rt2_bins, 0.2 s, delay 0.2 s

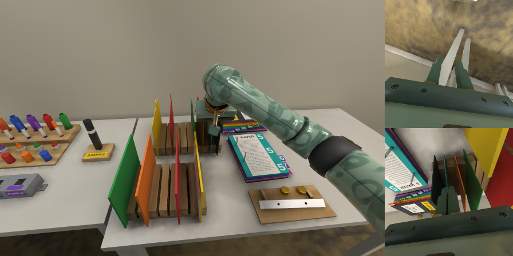R 604 -179 996, 41 -8 -91, 14 99 -2, 1. L 294 149 662, 19 -22 -96, 8 97 -21, 28. Base. Head -12 37. Camera 171 -18 1336, 78 -17 -61, -21 -98 0

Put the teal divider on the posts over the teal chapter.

0 128 128 131 128 128 128 254 128 128 128 128 128 128 189 128 128 128 128 128
